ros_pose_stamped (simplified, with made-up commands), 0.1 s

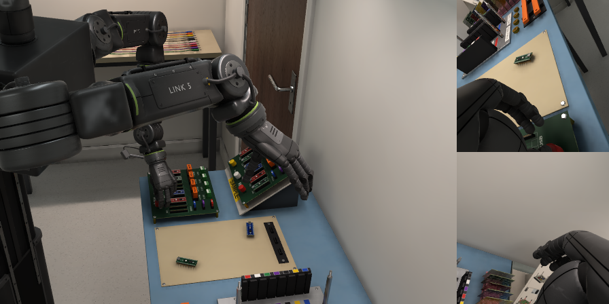R 559 -103 502, 0 0 -100, 100 0 0, 81, tips 13 -10 103, 18 89 104, 3 90 105, -11 90 102, -24 88 86. L 180 336 55, -1 1 -100, -70 72 2, 21, tips 13 -23 103, 20 -56 106, 5 -57 106, -8 -34 56, -18 -33 50. Base. Camera 640 -829 1020, -19 82 -54, 97 24 3
right_pose: {position: {x: 0.5586, y: -0.1032, z: 0.5016}, orientation: {x: -0.707, y: -0.707, z: 0.001, w: 0.001}}
right_gripper: {position: 0.0806}
right_thumb: {thumb_x: 0.0125, thumb_y: -0.0104, thumb_z: 0.1033}
right_index: {index_x: 0.0177, index_y: 0.0890, index_z: 0.1043}
right_middle: {middle_x: 0.0033, middle_y: 0.0896, middle_z: 0.1053}
right_ring: {ring_x: -0.0105, ring_y: 0.0899, ring_z: 0.1022}
right_little: {little_x: -0.0237, little_y: 0.0878, little_z: 0.0858}
left_pose: {position: {x: 0.1800, y: 0.3359, z: 0.0546}, orientation: {x: 0.376, y: -0.927, z: -0.008, w: 0.003}}
left_gripper: {position: 0.0213}
left_thumb: {thumb_x: 0.0131, thumb_y: -0.0226, thumb_z: 0.1029}
left_index: {index_x: 0.0196, index_y: -0.0563, index_z: 0.1056}
left_middle: {middle_x: 0.0052, middle_y: -0.0568, middle_z: 0.1055}
left_ring: {ring_x: -0.0085, ring_y: -0.0337, ring_z: 0.0555}
left_little: {little_x: -0.0182, little_y: -0.0328, little_z: 0.0502}
base: {forward: 0.0000, left: 0.0000, turn_left: 0.000}

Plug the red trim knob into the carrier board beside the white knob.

right_pose: {position: {x: 0.5599, y: -0.1017, z: 0.5017}, orientation: {x: -0.707, y: -0.707, z: 0.001, w: 0.001}}
left_pose: {position: {x: 0.1811, y: 0.3356, z: 0.0524}, orientation: {x: 0.376, y: -0.927, z: 0.000, w: -0.001}}
left_gripper: {position: 0.0230}
left_thumb: {thumb_x: 0.0122, thumb_y: -0.0224, thumb_z: 0.1049}
left_index: {index_x: 0.0196, index_y: -0.0573, index_z: 0.1056}
left_middle: {middle_x: 0.0052, middle_y: -0.0578, middle_z: 0.1055}
left_ring: {ring_x: -0.0085, ring_y: -0.0337, ring_z: 0.0547}
left_little: {little_x: -0.0177, little_y: -0.0327, little_z: 0.0498}
base: {forward: 0.0001, left: 0.0000, turn_left: 0.000}
